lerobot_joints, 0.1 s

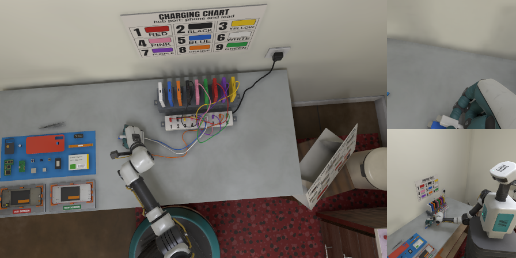R joints 23 0 66 -1 -40 46, 622 -210 838, 31 41 -85, 82 -57 3, 0, tips 18 36 105, 19 58 107, 7 45 63, -10 42 56, -22 41 51. Torso joints 430. Base. Camera 300 -368 2091, 14 -9 -99, -56 -83 -1
{"j1.pos": 22.7, "j2.pos": -0.3, "j3.pos": 65.8, "j4.pos": -1.4, "j5.pos": -40.1, "j6.pos": 45.6, "grip.pos": 0, "thumb_x.pos": 17.8, "thumb_y.pos": 35.9, "thumb_z.pos": 105.4, "index_x.pos": 18.6, "index_y.pos": 57.5, "index_z.pos": 107.2, "middle_x.pos": 6.7, "middle_y.pos": 44.7, "middle_z.pos": 63.0, "ring_x.pos": -9.8, "ring_y.pos": 41.7, "ring_z.pos": 56.1, "little_x.pos": -22.0, "little_y.pos": 41.5, "little_z.pos": 50.9, "t1.pos": 430.3, "forward.pos": 0.0, "left.pos": 0.0, "turn_left.pos": 0.0}

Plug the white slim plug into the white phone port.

{"j1.pos": 22.7, "j2.pos": -0.2, "j3.pos": 68.3, "j4.pos": -1.2, "j5.pos": -42.5, "j6.pos": 45.5, "grip.pos": 0, "thumb_x.pos": 19.3, "thumb_y.pos": 46.8, "thumb_z.pos": 99.5, "index_x.pos": 20.3, "index_y.pos": 47.2, "index_z.pos": 101.9, "middle_x.pos": 6.8, "middle_y.pos": 44.8, "middle_z.pos": 62.9, "ring_x.pos": -10.8, "ring_y.pos": 43.6, "ring_z.pos": 55.3, "little_x.pos": -21.5, "little_y.pos": 41.3, "little_z.pos": 51.3, "t1.pos": 430.3, "forward.pos": 0.2, "left.pos": 0.0, "turn_left.pos": 0.0}
